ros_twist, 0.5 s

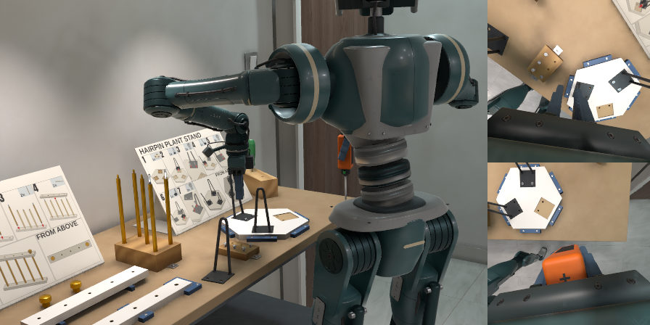R 385 -170 215, 24 20 -95, 65 -76 1, 42. L 377 206 153, 1 -2 -100, 85 -53 2, 22. Base. Camera -1093 923 647, 87 -43 -24, -46 -89 -4

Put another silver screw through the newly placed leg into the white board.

right_twist: {linear: {x: 0.000, y: 0.000, z: 0.000}, angular: {x: 0.00, y: 0.00, z: 0.00}}
right_gripper: {position: 0.032}
left_twist: {linear: {x: 0.004, y: 0.018, z: -0.036}, angular: {x: 0.02, y: 0.01, z: 0.00}}
left_gripper: {position: 0.022}
cmd_vel: {linear: {x: 0.000, y: 0.000}, angular: {z: 0.000}}
